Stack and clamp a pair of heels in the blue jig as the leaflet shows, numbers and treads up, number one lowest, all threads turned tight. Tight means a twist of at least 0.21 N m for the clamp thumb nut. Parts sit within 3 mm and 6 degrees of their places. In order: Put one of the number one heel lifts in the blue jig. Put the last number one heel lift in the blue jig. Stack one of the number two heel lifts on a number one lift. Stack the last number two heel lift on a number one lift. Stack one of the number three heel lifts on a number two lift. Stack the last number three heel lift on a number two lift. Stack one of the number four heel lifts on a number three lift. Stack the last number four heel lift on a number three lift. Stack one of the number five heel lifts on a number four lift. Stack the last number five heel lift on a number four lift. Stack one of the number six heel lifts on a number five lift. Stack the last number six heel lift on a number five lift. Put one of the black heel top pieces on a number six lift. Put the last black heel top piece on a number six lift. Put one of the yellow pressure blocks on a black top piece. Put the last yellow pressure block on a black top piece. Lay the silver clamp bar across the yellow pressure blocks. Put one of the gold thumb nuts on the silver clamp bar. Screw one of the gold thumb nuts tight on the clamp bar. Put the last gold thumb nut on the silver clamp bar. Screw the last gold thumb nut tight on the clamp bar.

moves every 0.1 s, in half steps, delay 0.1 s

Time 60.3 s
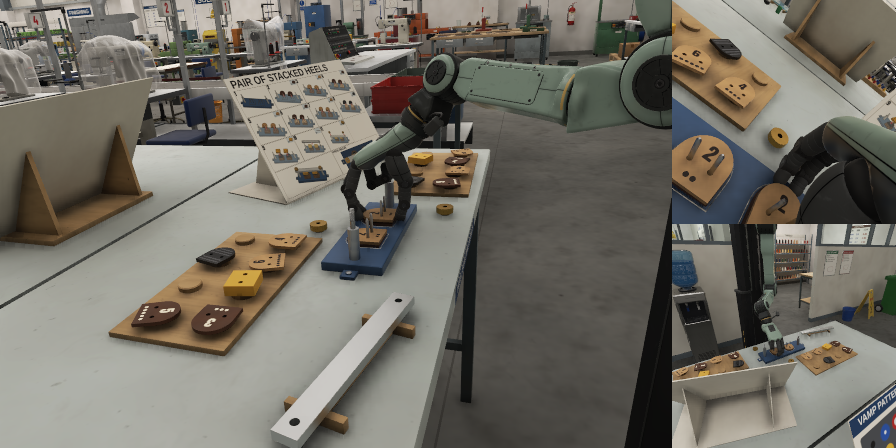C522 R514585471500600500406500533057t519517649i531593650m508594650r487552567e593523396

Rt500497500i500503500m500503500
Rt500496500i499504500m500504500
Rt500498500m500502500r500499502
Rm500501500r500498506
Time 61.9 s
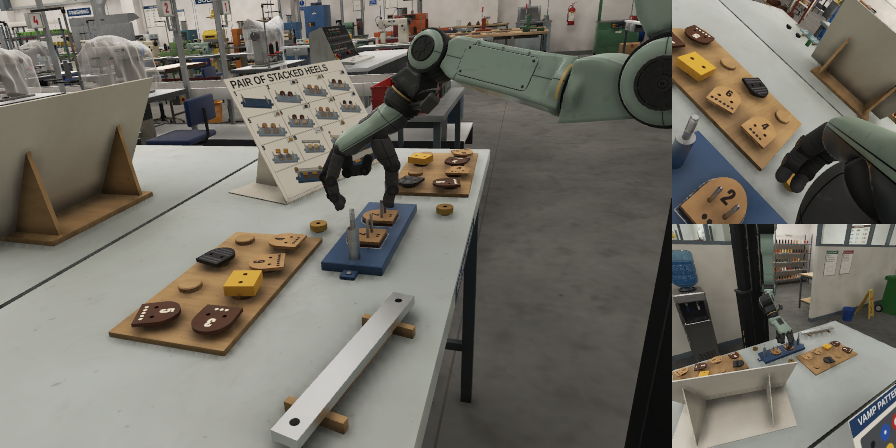C522 R505574460500600501401500510065t519514649i530598650m508599650r487548580e593524398

R434484411497456501500
R435492409497452501500
R433500408497448501500
R433504408497444501500
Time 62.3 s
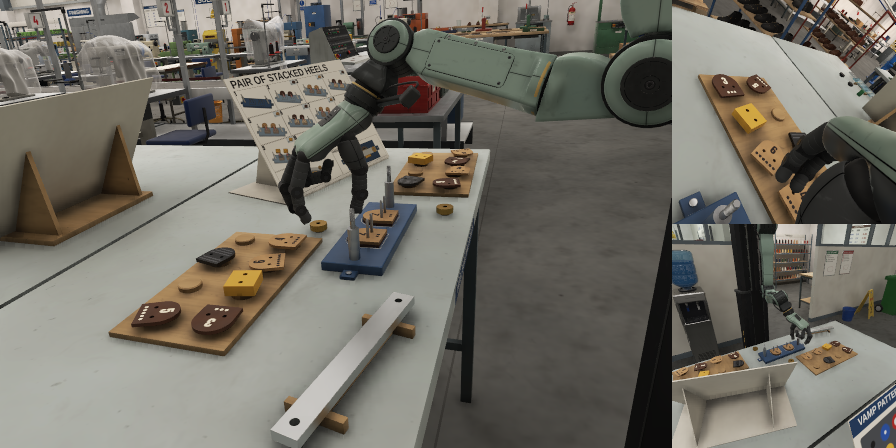C522 R490572440501600501403501476065t519514649i530598650m508599650r487548580e590524405

R432506410497442501500
R432506410497442501500
R430504409497444503500
R430502411497446501500
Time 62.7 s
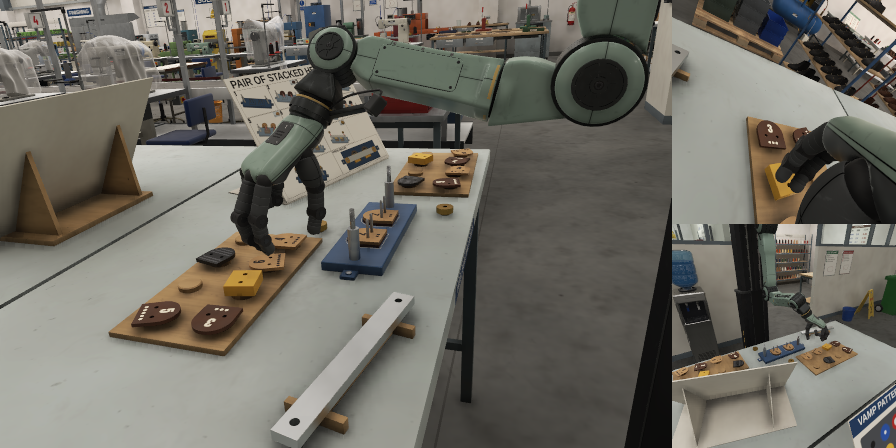C522 R473573417500600501426501433065t519514649i530598650m508599650r487548580e573524413

R429502413497448501500
R428502414497452501500
R439508426497456501500
R449516441497462501500
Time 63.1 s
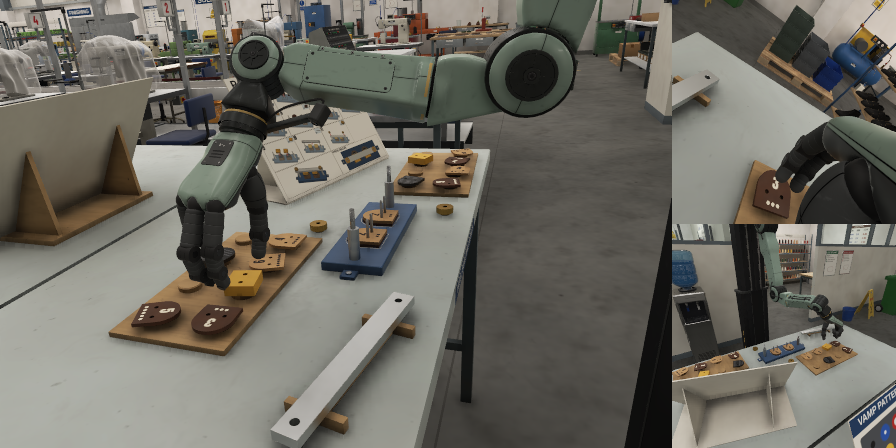C522 R460574401501600501452501412065t519514649i530598650m508599650r487548580e556521415

R468524462497472501500
R484524482497482501500
R493516495497490501500
hold
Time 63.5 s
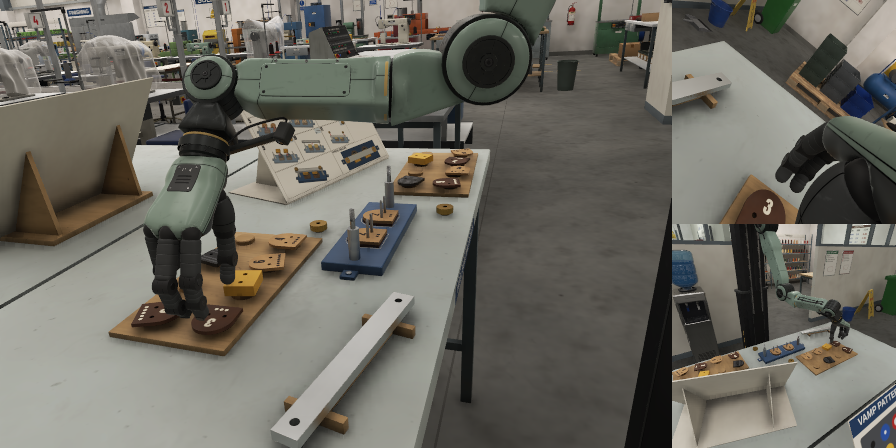C522 R454579394501600500470500404065t519514649i530598650m508599650r487548580e543516414

hold
hold
R500506496502500501500
R501512494
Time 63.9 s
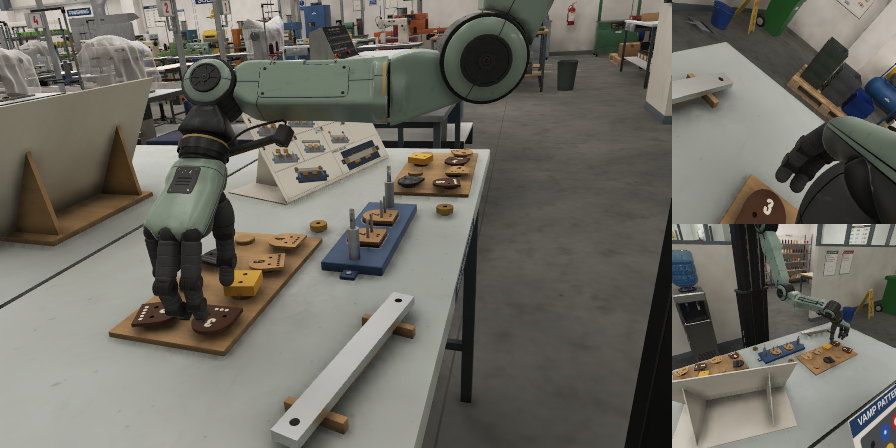C522 R454579394500600500471500404065t519514649i530598650m508599650r487548580e542516414

R502514494
R502514494
R502518496
R500522500
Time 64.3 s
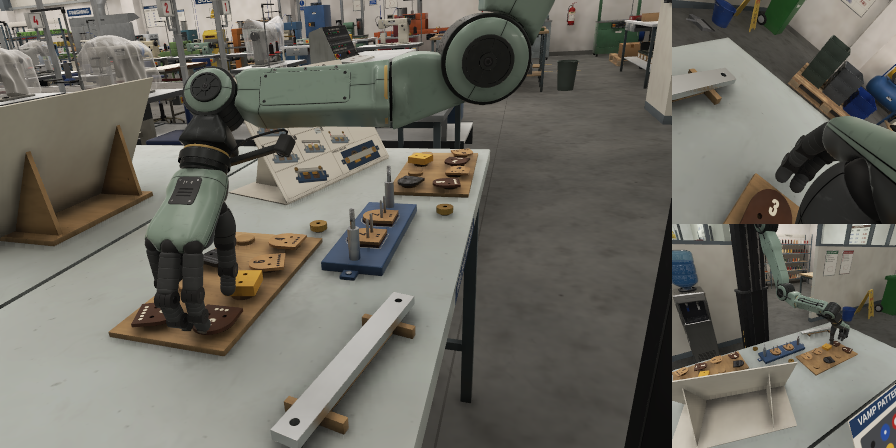C522 R454583393500600500471500404065t519514649i530598650m508599650r487548580e542516414

R500522500
R498516499t500502500i500498500m500498500
R500508500t500506500i500495500m500495500
R500504500t500509500i500492500m500491500
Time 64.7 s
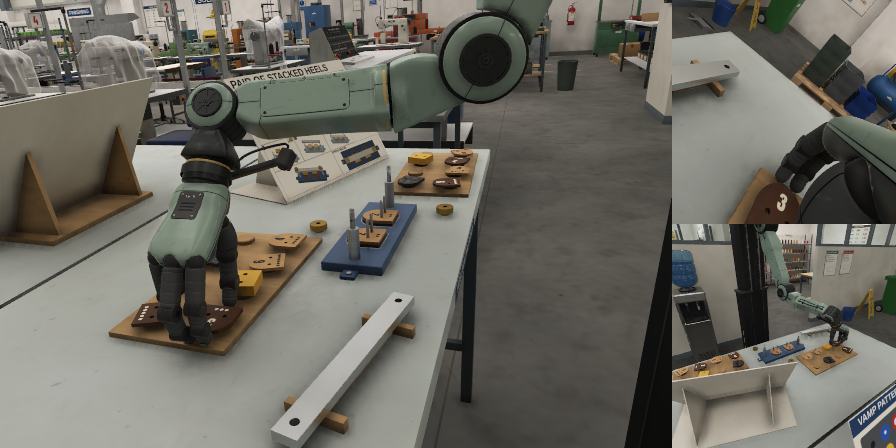C522 R454586392500600500471500404064t519515649i530597650m508598650r487548580e542516414

Rt500511500i500490500m500490500
Rt500499500i501500500m500495500
Rt500504499i500499499m500499499r500500499
Rt501511498i500497499m500497498r500500497
R501498503500502500500t501518497i499493499m500495498r500500496
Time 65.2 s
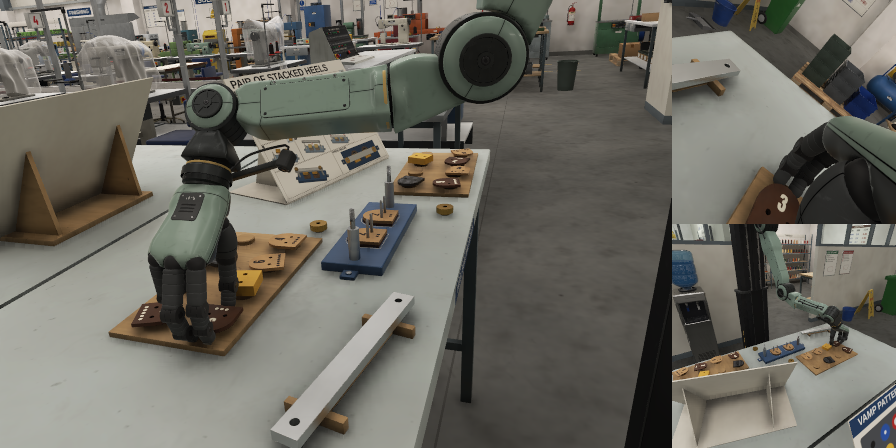C522 R454587392500600500471500404055t519518649i531592650m508592650r487548580e542516414

R507480509499510502500t501515498
R514464523499522502500t501515498i499491499m500492498r500500496
R529460549500536500500
R544464574501548498500r500500497
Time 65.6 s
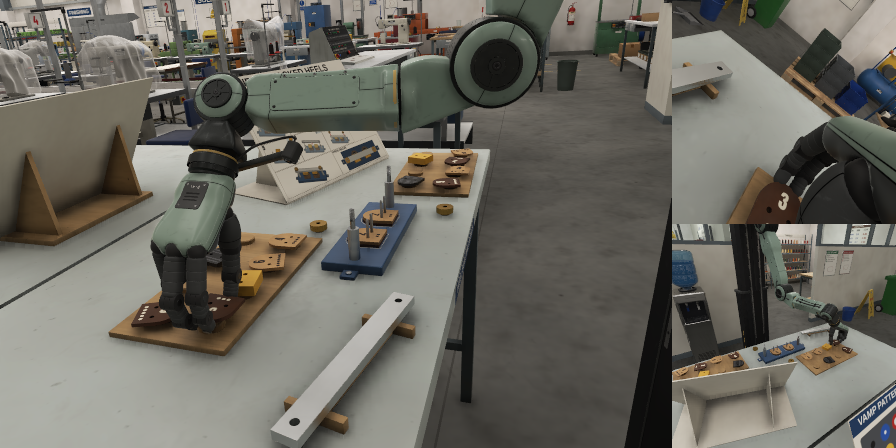C522 R455583395499600500463500407053t520521648i531592650m508592650r487548575e547518414

R555474589501552498500m500492499r500501497
R558482597500554500500
R562488599500554500500r500501497
R565490598501554498500
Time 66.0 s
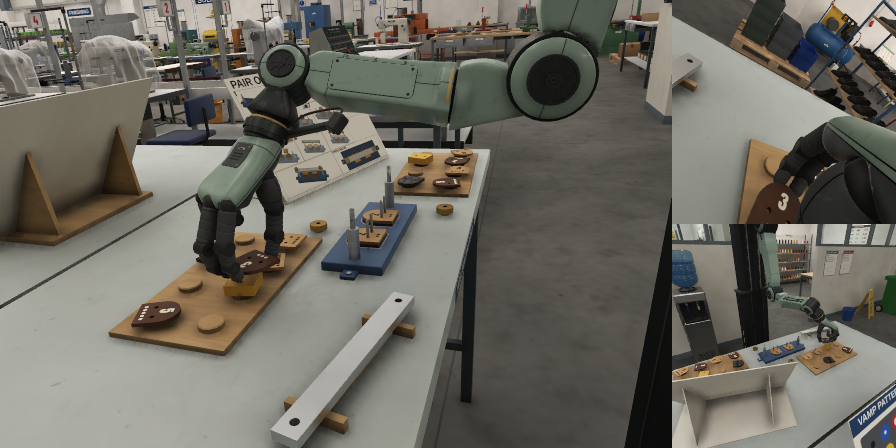C522 R466576414499600500431499428053t520520648i531592650m508592650r487549571e566523415

R565492596501554498500r500501497
R566492594503552499500
R569490593503550499500
R571488592503550497500r499501499
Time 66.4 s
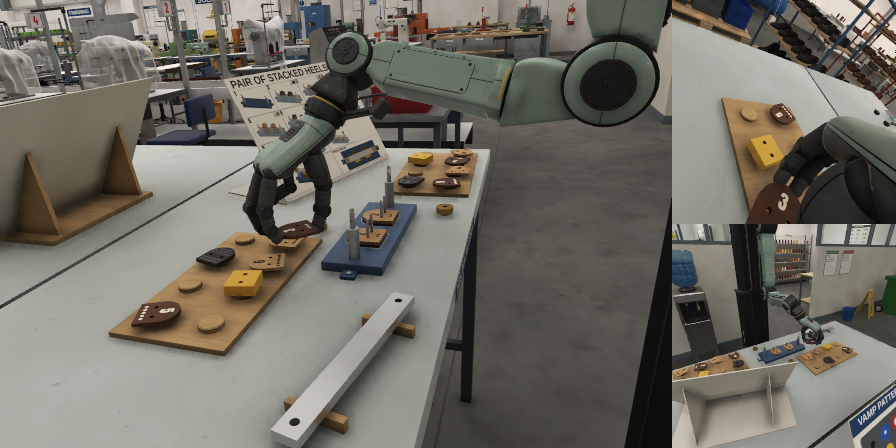C522 R481574435499600499408499462053t520520648i531592650m508592650r487550568e582525410

R575486589502548496500
R576486587501546498500
R576486585503544499500
R575488583503542497500
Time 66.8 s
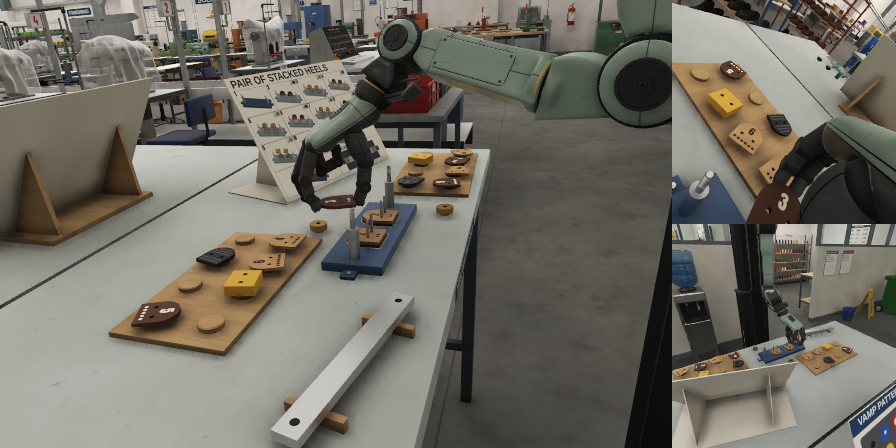C522 R497571454499600499400499497053t520520648i531592650m508592650r486551567e590524403

R568500571502540496500
R554514556502534496500
R533526534503526497500
R515530515503516499500
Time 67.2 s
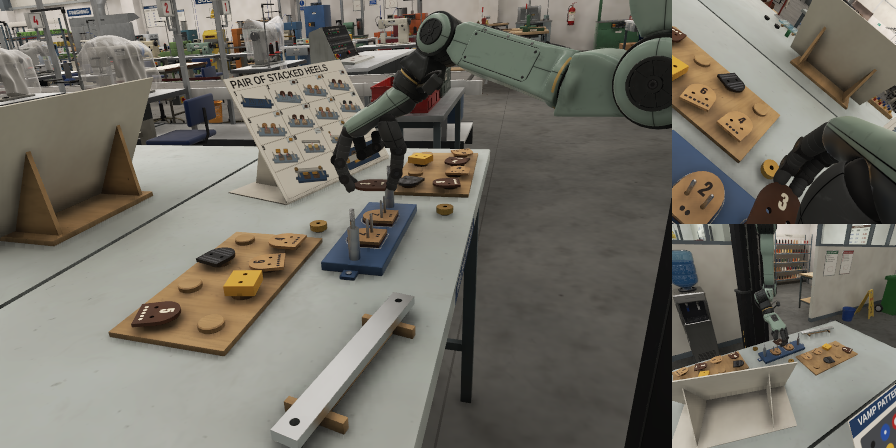C522 R512570470500600499404500527053t520520648i531592650m508592650r486551567e592524398

R505520504501508498500
R502506501
hold
hold
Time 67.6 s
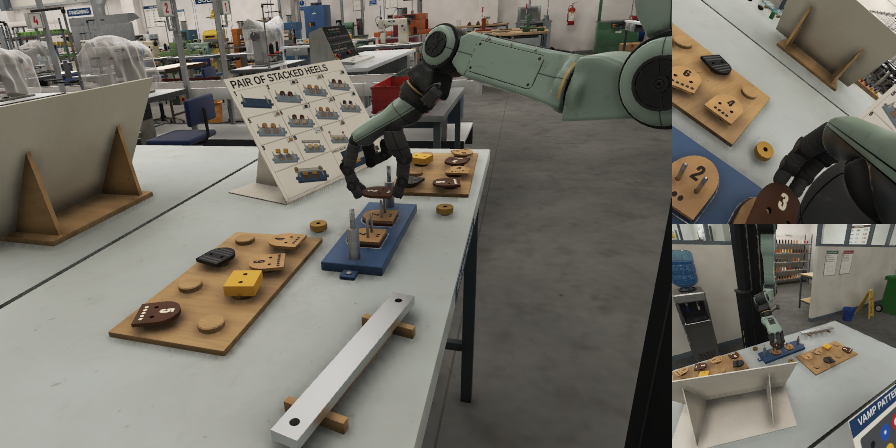C522 R514574472500600500406500534053t520520648i531592650m508592650r486551567e593523396

R501504498502498501500
R503508499502496501500
R503510499500498500500
R500510500
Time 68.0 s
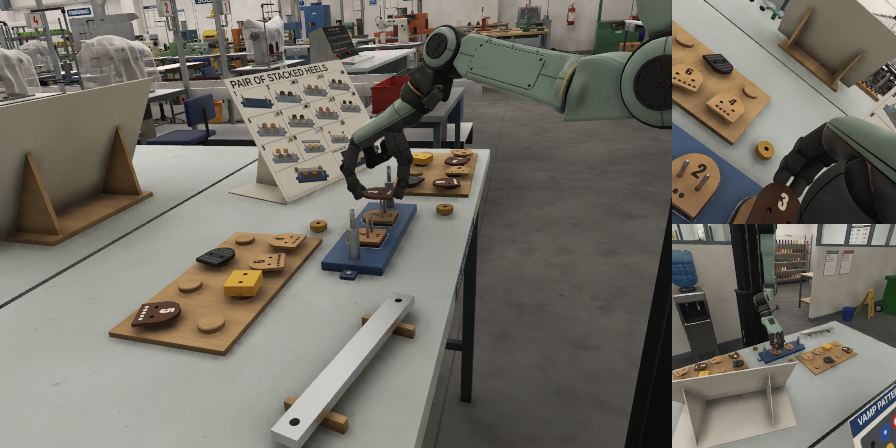C522 R514575472500600501406500533053t520520648i531592650m508592650r486551567e593523396

R500512500
R500512500
R500518500
R500526500
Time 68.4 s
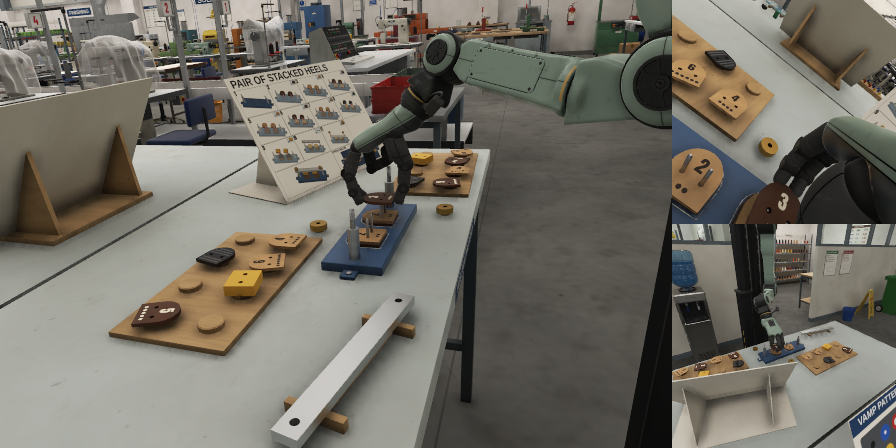C522 R514578472500600500406500533053t520520648i531592650m508592650r486551567e593523396

R500530500
R500526500
R500518500
R500508500t500512499i499494500m500494499
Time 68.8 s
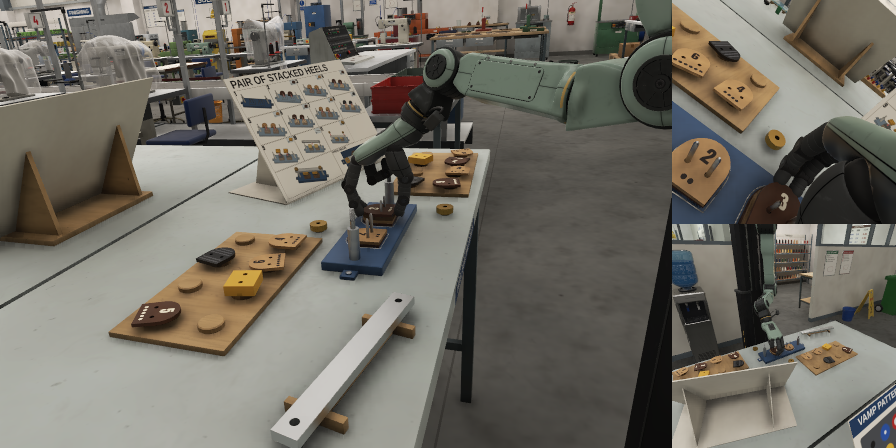C522 R514584472500600500406500533053t520520648i531592650m508592650r486551567e593523396

Rt500504500i500498500m500498500
R501502498t500499500i500501500m500501500
hold
R500502500i500501500m500501500
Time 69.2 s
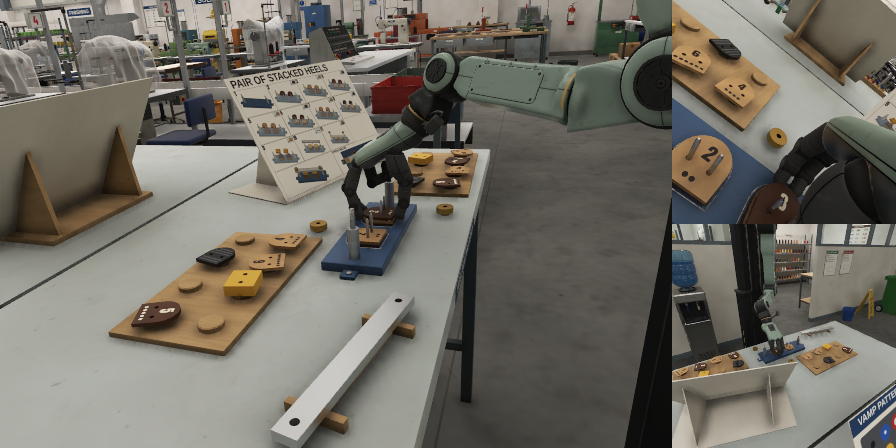C522 R514585472500600500406500533054t519519649i531592650m508593650r486551567e593523396

Rt500499500i500501500m500501500
Rt500497500i500503500m500503500
Rt500496500i500504500m500504500
Rt500497500i500503500m500503500
Rt500499500i500501500r500498505
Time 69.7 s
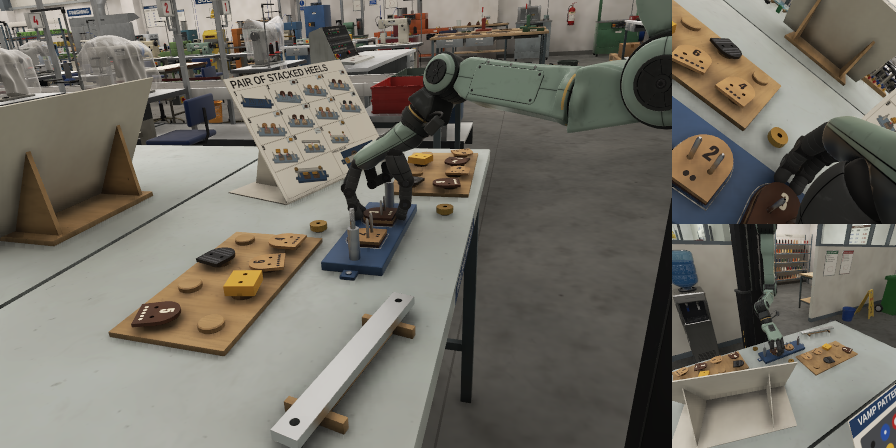C522 R514585471500600500406500533061t519516649i531596650m508596650r486551567e593523396

Rr501499506
Rr501499506
Rr500499507
Rr500499506
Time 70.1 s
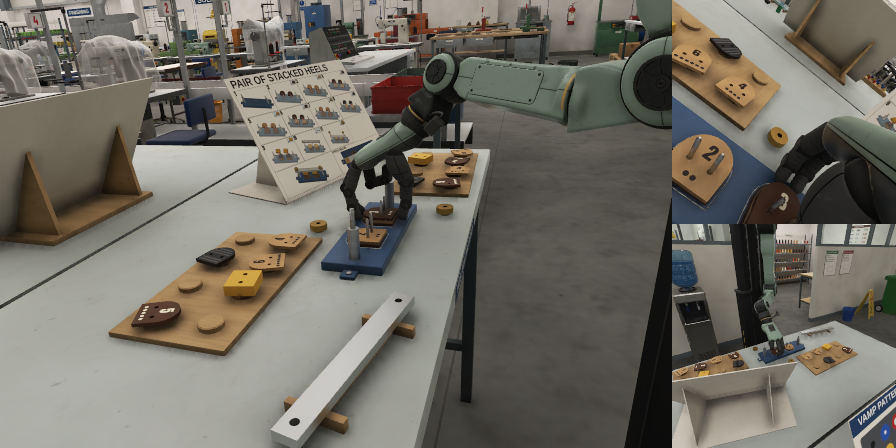C522 R514585472500600500406500533063t519515649i531597650m508597650r487550573e593523396

Rr500499505
R502496501t500501500m500499500
R505476509
R509458519500502500500
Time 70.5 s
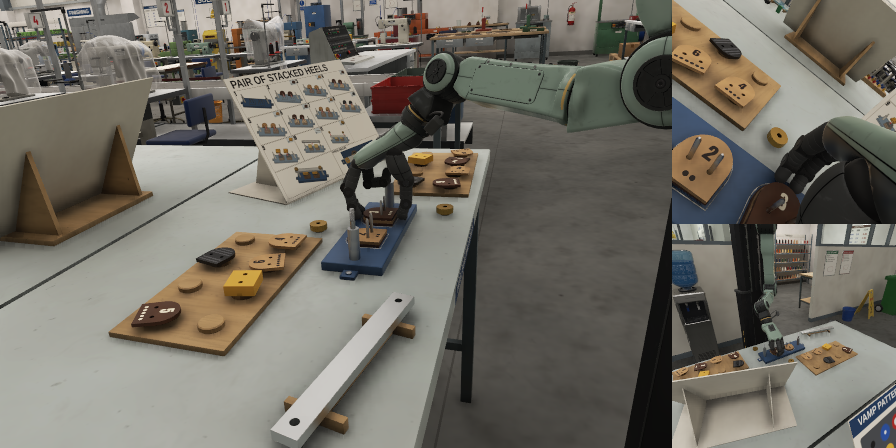C522 R514585472500600500406500533063t519515649i531597650m508597650r487549579e593523396

R522454549500506500500
R538460579498508499500
R548472597498508499500
R553488604501508498500
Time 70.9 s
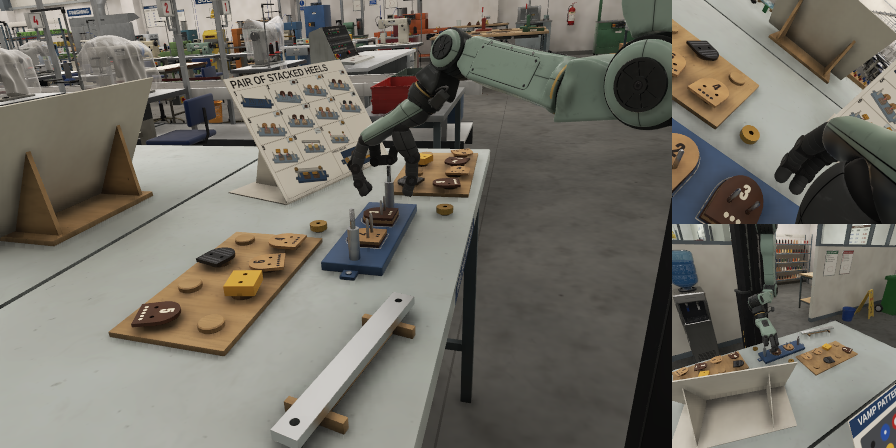C522 R519575482500600500407500536062t519516649i531597650m508596650r487548579e589524400

R555496604501504498500
R558500603501498498500
R563502601501494498500
R565502598501492498500
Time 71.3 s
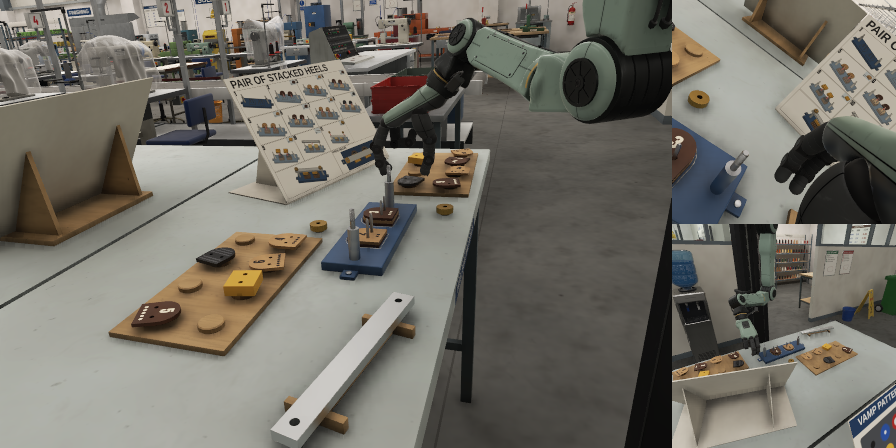C522 R531574504500600500408500538062t519516649i531597650m508596650r487548579e582525415

R565500596501492498500
R568498595501492498500
R568496595501494498500
R568496595
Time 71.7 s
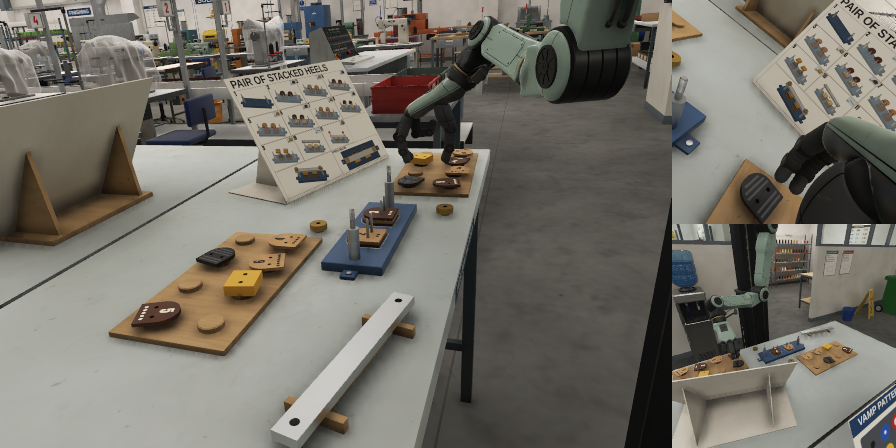C522 R546574526500600500405500532062t519516649i531597650m508596650r487548579e582521436

R568496595
R565498591501502498500
R557506579503504499500
R546514566503506499500
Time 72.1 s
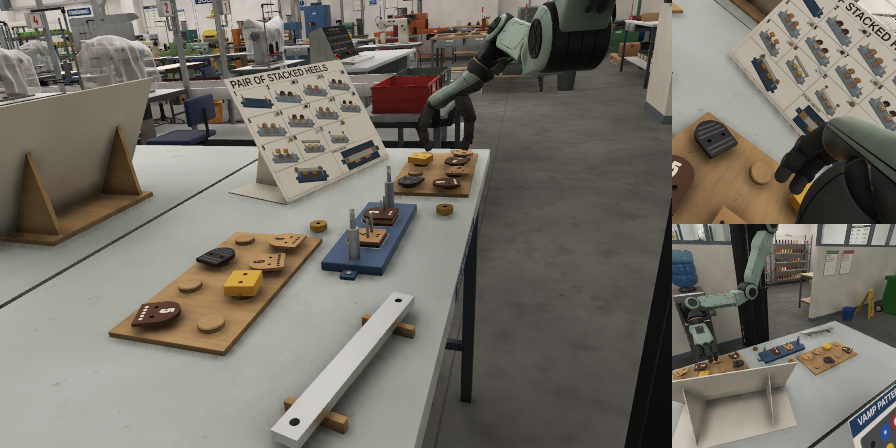C522 R561574547500600499405500531062t519516649i531597650m508596650r487548579e587513457

R529522543
R515524522
R504516506
hold
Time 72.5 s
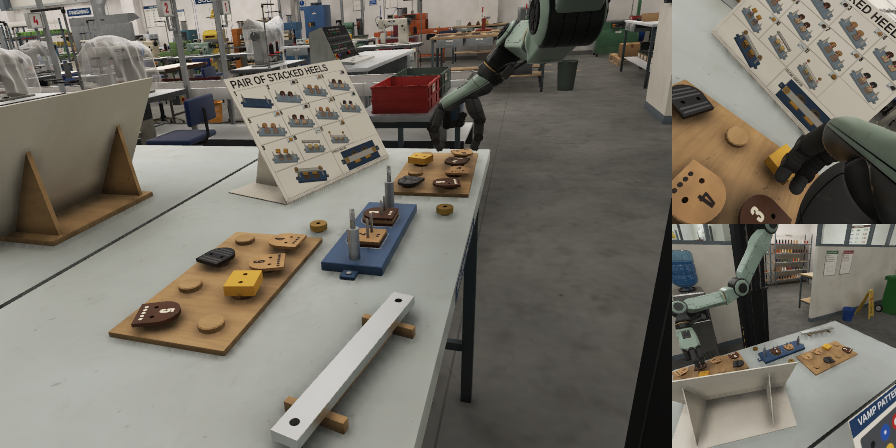C522 R569578557500600499406500534062t519516649i531597650m508596650r487548579e590506468

hold
hold
R500512500500502500500i500499500
R497522501500504500500
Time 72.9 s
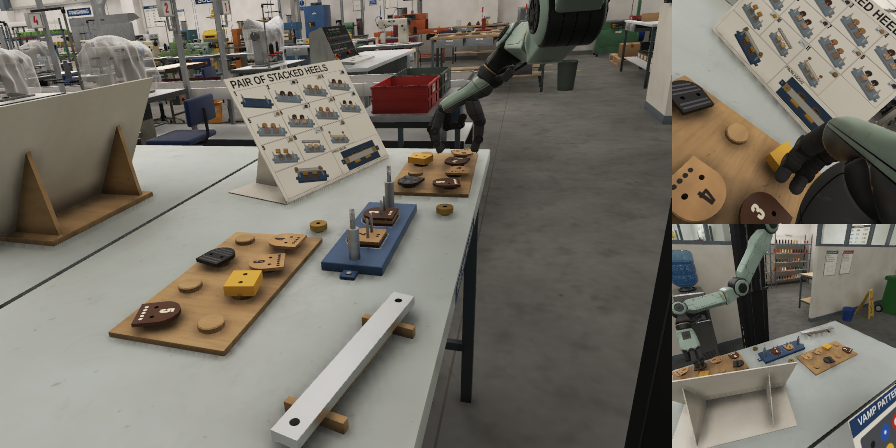C522 R569579558500600500406500534062t519516649i531597650m508596650r487548579e590506468

R497526501
R500526500
R501524498
R501516498t500502500i500498500m500498500
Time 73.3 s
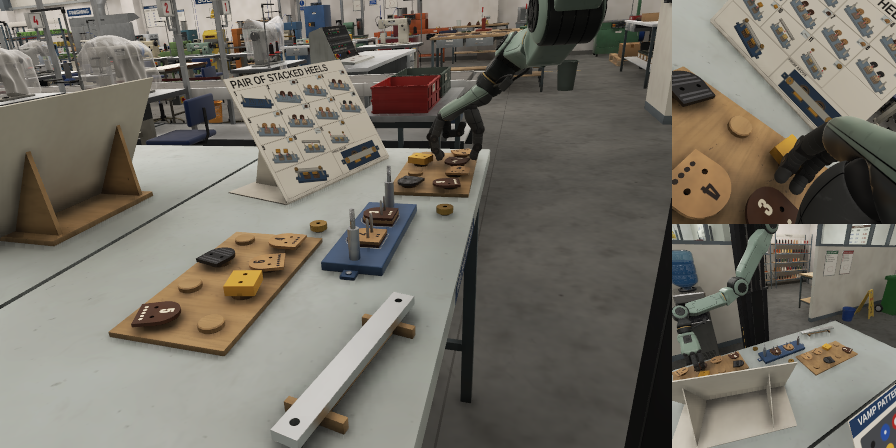C522 R569584558500600500407500536062t519516649i531596650m508596650r487548579e590505469

R500508500t500505500i500495500m500494500
R500504500t500508500i500492500m500491500
Rt500510500i500495500m500495500
Rt500499500i500499500
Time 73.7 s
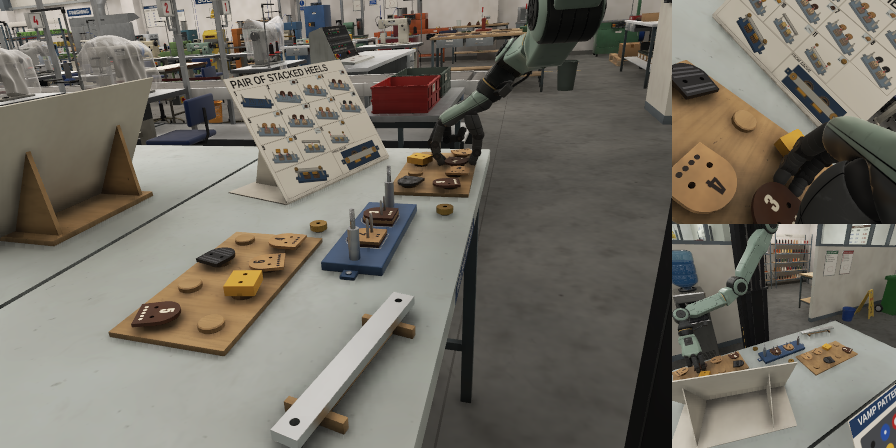C522 R569587558500600500407500536052t519520649i531591650m508590650r487548579e590505470

Rt500504500i499498500m500498499
Rt501510498i499495499m500494498r500500497
R498498499500502500500t501516498i499493499m500493498r500500496
R496484494500508500500m500493498
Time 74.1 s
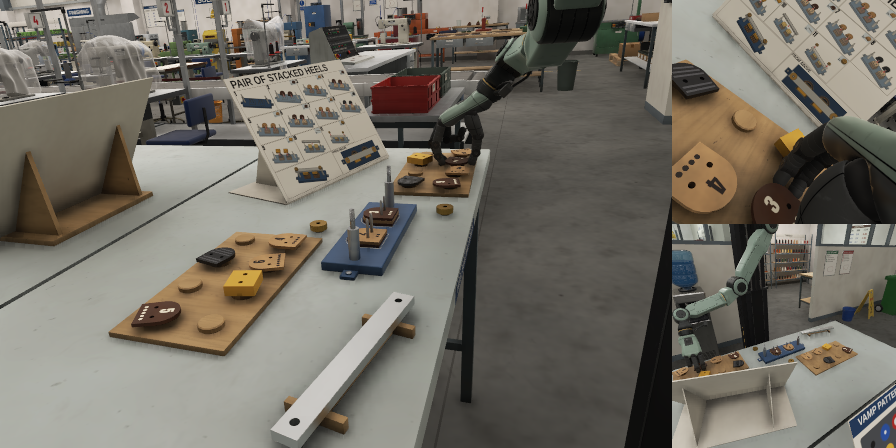C522 R569587558500600500407500536051t519520649i531591650m508590650r487548579e590505470

R496470485500514500500t501516498i499492499m500491498r500500497
R490468472500518500500r500500497
R485470463500522500500r500500497
R485472459500524500500r500501497
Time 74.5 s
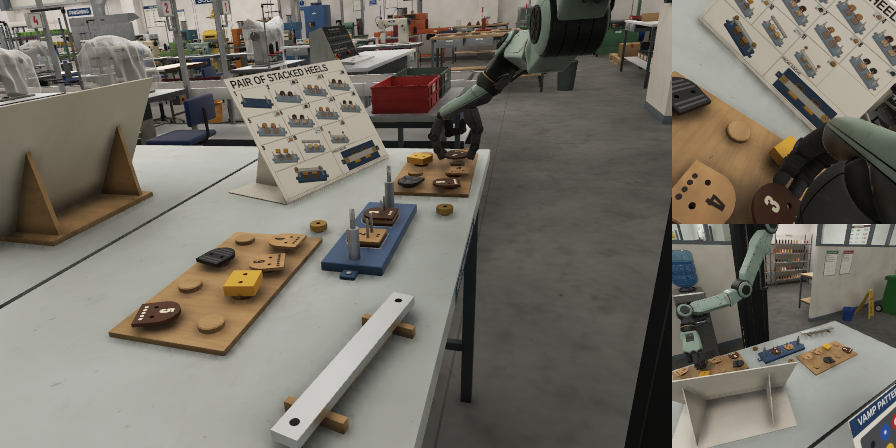C522 R567582555500600500410500544049t520521649i531590650m508589650r487549574e589510461

R481472453500526500500m500492498r500501497
R475474441500530500500
R471474435500532500500t501516497r500501497
R467474429499534502500
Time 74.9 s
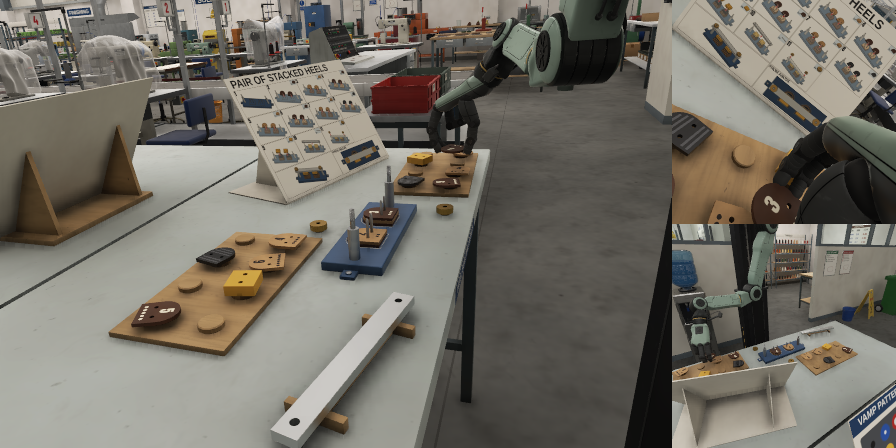C522 R563575544501600501422500562049t520521649i531590650m508589650r487550571e585519443

R460474417497538501500
R450474409498540499500r500502498
R442476407500538500500
R439478408500536500500
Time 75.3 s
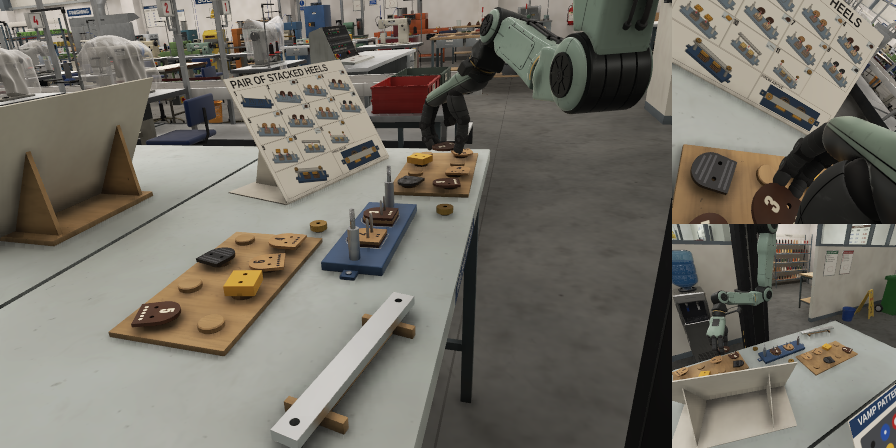C522 R554569526501600500442500582049t520521649i531590650m508589650r487551568e583524420

R441480414500532500500
R445482422499526502500
R446486429497522501500
R449490432497520501500
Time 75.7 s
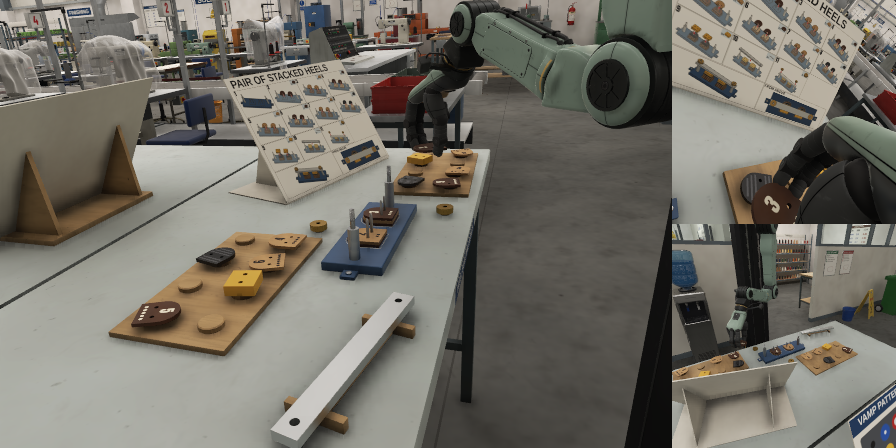C522 R541564507501600501464499593049t520521649i531590650m508589650r487552567e587524402

R451492433499518502500
R451494431499518502500
R454496430497518501500
R454496430497516501500
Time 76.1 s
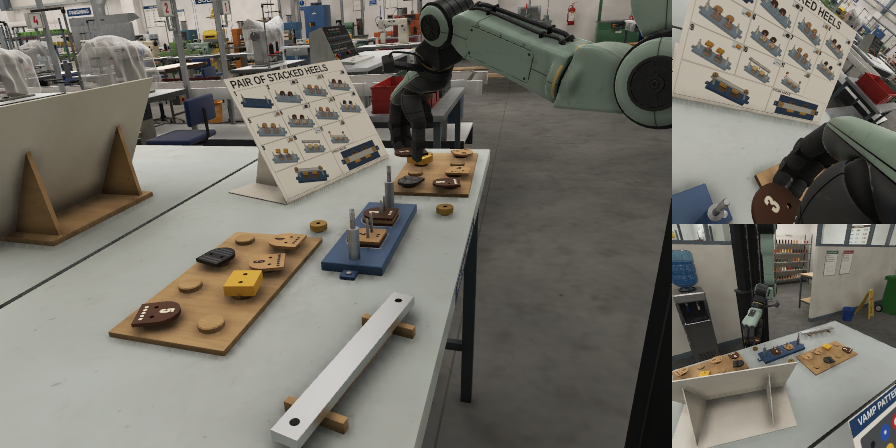C522 R530562492500600501479499598049t520521649i531590650m508589650r487552567e593524397

R456500431498516499500
R457504429498516499500
R457504427497516501500
R460508426496518500500
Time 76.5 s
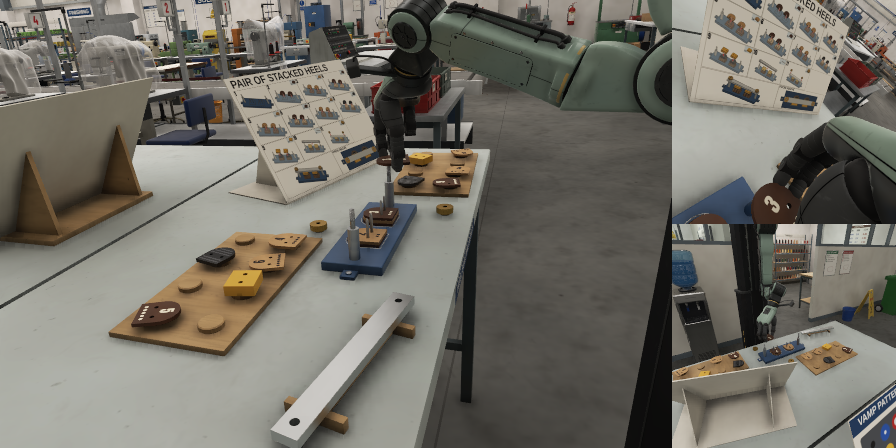C522 R520562477501600501492499600049t520521649i531590650m508589650r487552567e597523401

R461514424496518500500
R459518423497518501500
R462532427496520498500
R469544436496520498500
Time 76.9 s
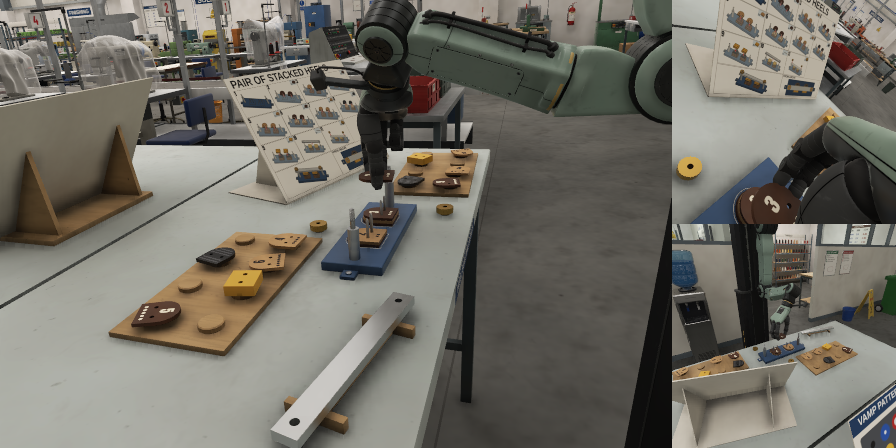C522 R511564460500600502507498600049t520521649i531590650m508589650r487552567e595524406

R479546458496516500500
R491538481496510500500
R498524495
hold
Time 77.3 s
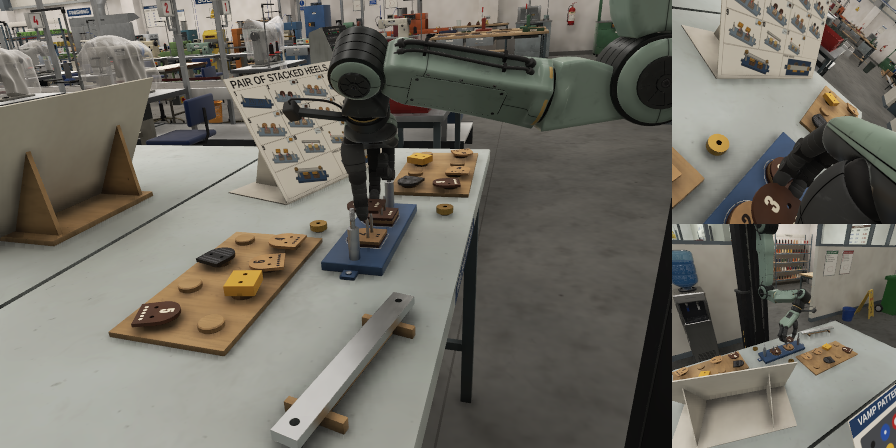C522 R506573450500600501519499598049t520521649i531590650m508589650r487552567e590525408

hold
hold
R498502499
R498504499t500516497i500492499
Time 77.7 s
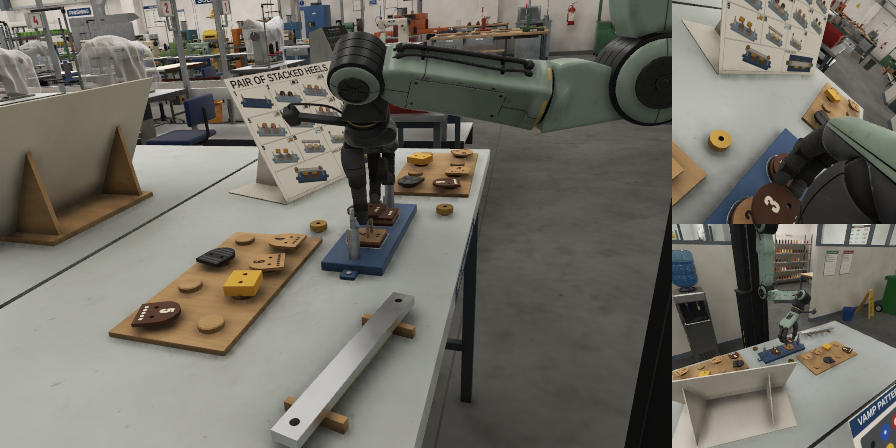C522 R506575450500600500519500598049t520521649i531590650m508589650r487552567e590525408

R498506499
R500510500
R500512500
R500514500
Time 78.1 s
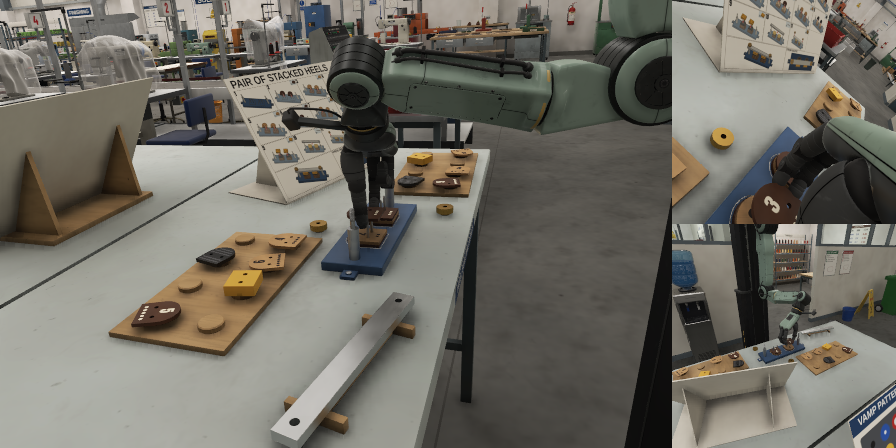C522 R506576450500600500519500598049t519521648i531589650m508589650r487552567e590525409

R500520500
R500526500
R500528500
R500526500
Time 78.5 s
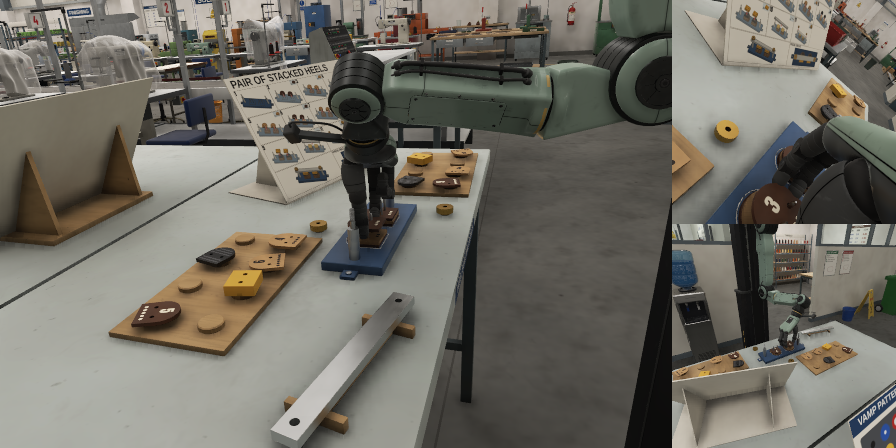C522 R506582450500600500519500598049t519521648i531589650m508589650r487552567e590525408

R500518500
R500508500t501512498i499495499m500494499
Rt500504500i500498500m500498500
R500502500t500499500i500501500m500501500
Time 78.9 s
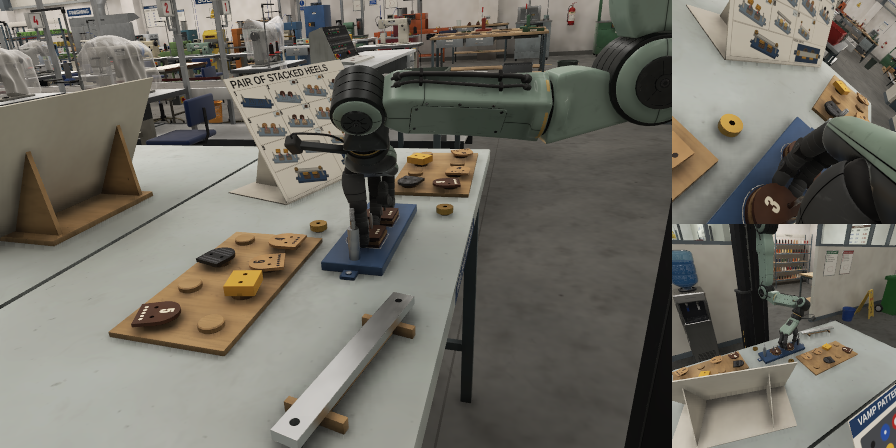C522 R506584450500600500519500598049t519521648i531590650m508589650r487552567e590525408

hold
Rt500499500i500501500m500501500
Ri500501500m500501500
Rt500497500i500503500m500503500
Ri500503500
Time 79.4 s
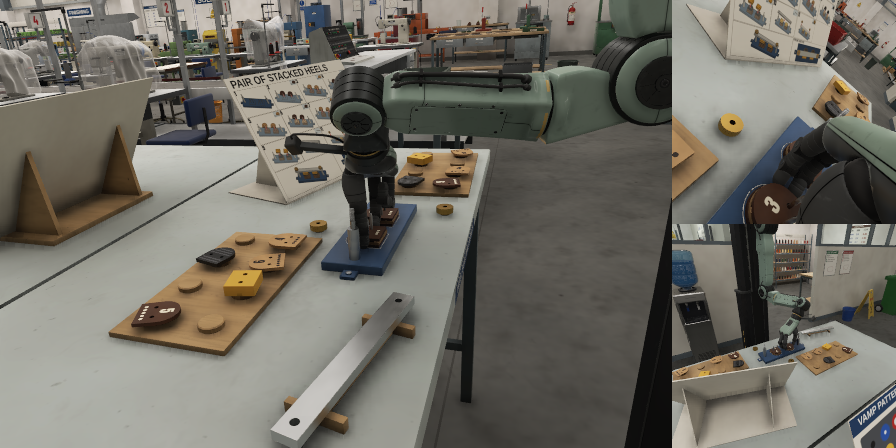C522 R506585450500600500519500598054t518519649i532592650m508592650r487552567e590525408

Ri500502500
Rt501500500r500498505
Rt501501500i499500500r500498506
Rr500499506
Rr500499507
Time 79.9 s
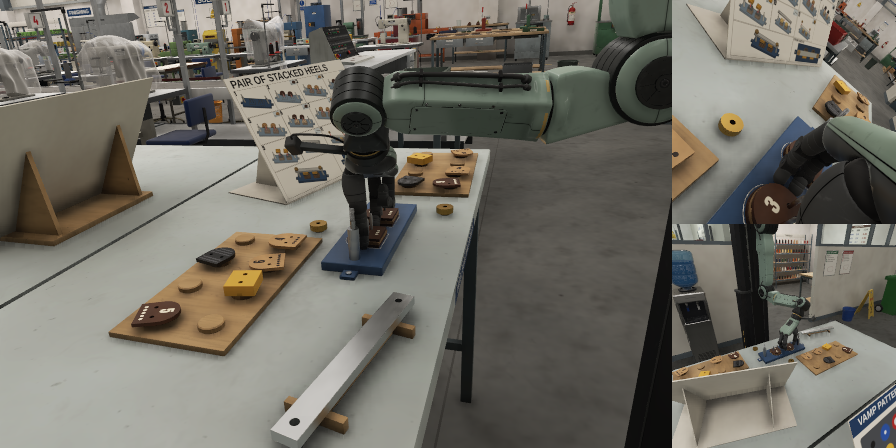C522 R506585450500600500519500598058t519517649i531594650m508594650r487550571e590525408

Rr500499506
Rr500498505
R500496500t500499500i500502500m500502500
R493478501500504500500t500498500m500503500
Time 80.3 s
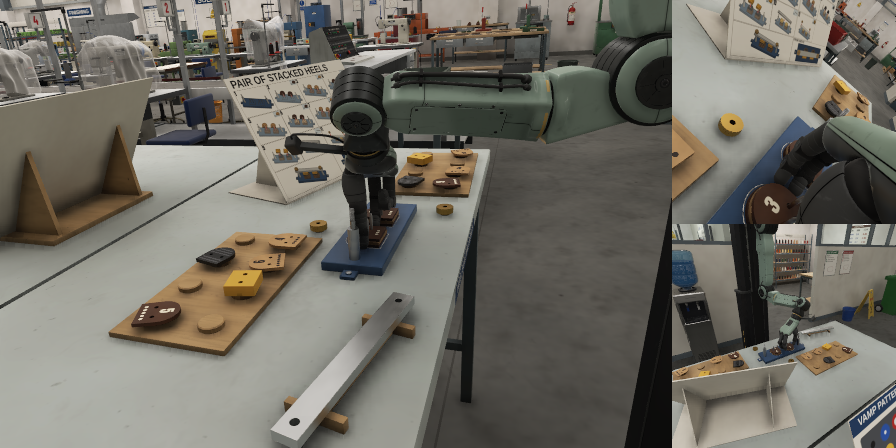C522 R506585450500600500519500598057t519518649i531594650m508594650r487549579e590525408

R481462503500508500500i500502500r500500501
R449468508500512500500
R415484511500516500500
R397488506501512498500
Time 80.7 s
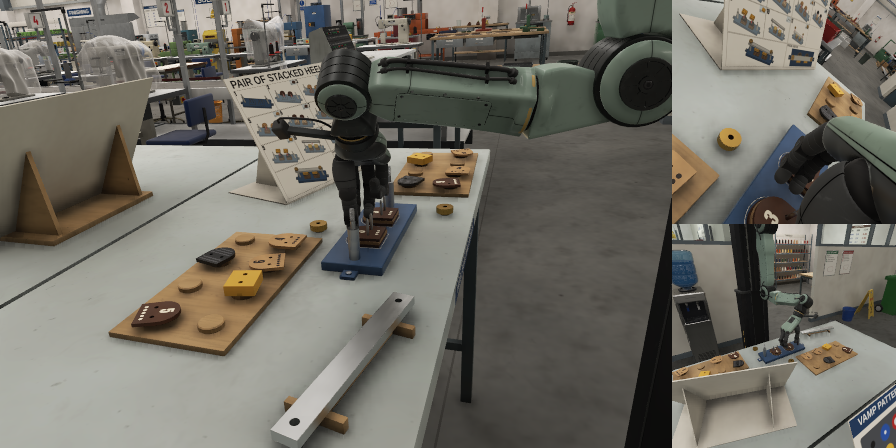C522 R501579451500600500525500597061t519516649i531596650m508597650r487548580e583525409

R397484501501506498500
R410486501500506500500
R429492502499506502500
R455506502499504502500
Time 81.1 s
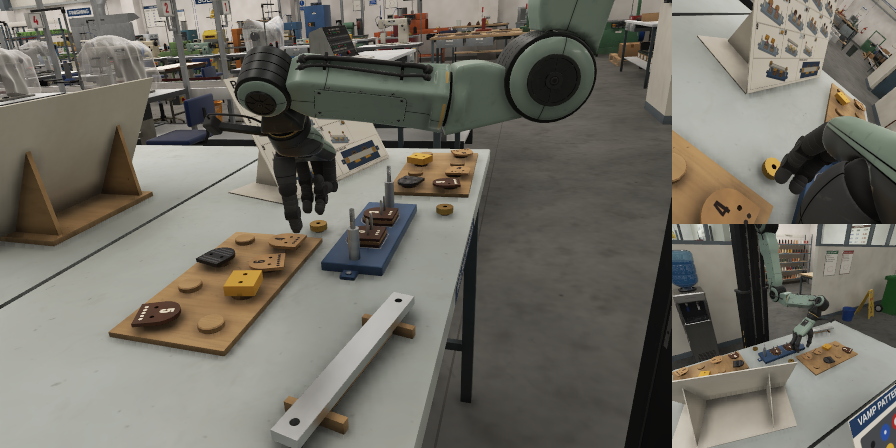C522 R477576452501600500533500595061t519516649i531596650m508597650r487548580e554520412

R480520502499504502500
R493516501
hold
hold
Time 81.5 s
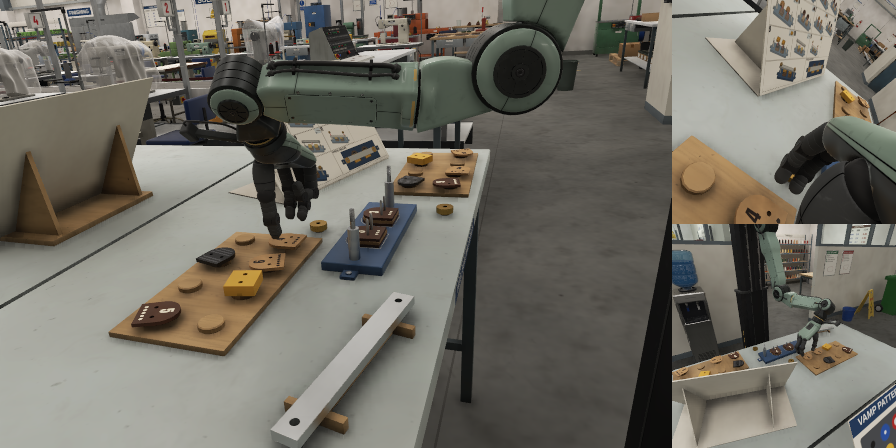C522 R473579452500600500535500594061t519516649i531596650m508597650r487548580e551519413

hold
R496512498500498500500
R493524497500496500500
R494528498
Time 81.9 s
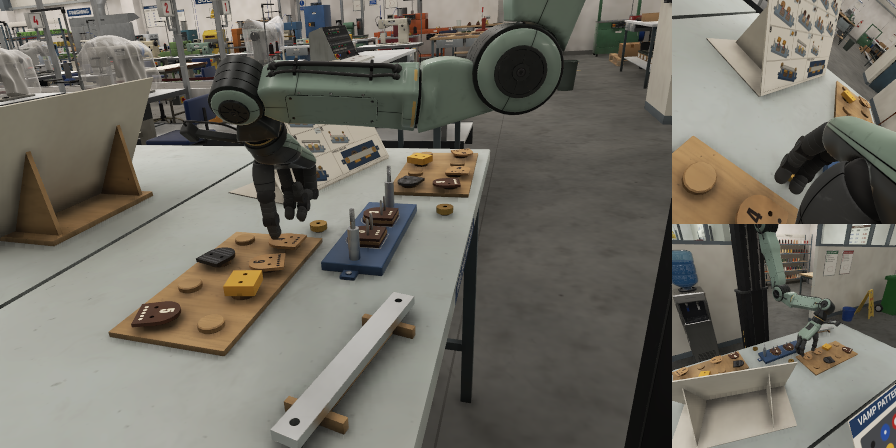C522 R472580452500600500534500594061t519516649i531596650m508597650r487548580e551519413

R498526499
R500522500
R500516500t500502500i500498500m500498500
R502508501t500506500i500495500m500494500
